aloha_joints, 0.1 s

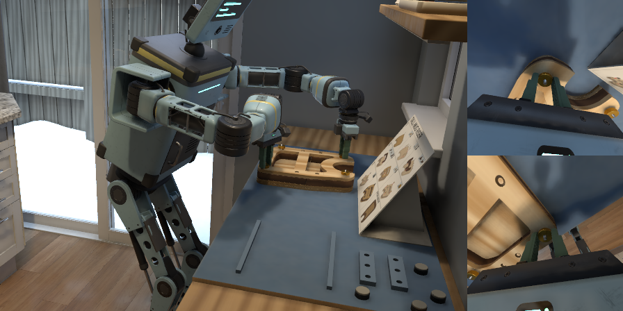R joints 103 16 -84 112 -97 96 111, 375 -6 81, 0 1 -100, -27 -96 -1, 26. L joints 112 35 -94 74 91 -87 -111, 596 245 81, 0 0 -100, 48 -87 0, 27. Torso joints 450. Base. Camera 844 -1482 638, -35 88 -33, 92 39 5
[1.951, 0.604, -1.636, 1.295, 1.591, -1.513, -1.946, 0.25, 1.793, 0.279, -1.472, 1.959, -1.688, 1.673, 1.946, 0.24, 0.450, 0.000, 0.000, 0.000]

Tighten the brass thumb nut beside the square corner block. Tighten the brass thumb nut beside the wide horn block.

[1.945, 0.605, -1.627, 1.295, 1.584, -1.517, -2.116, 0.19, 1.786, 0.277, -1.465, 1.960, -1.693, 1.681, 2.108, 0.19, 0.450, 0.000, 0.000, 0.000]
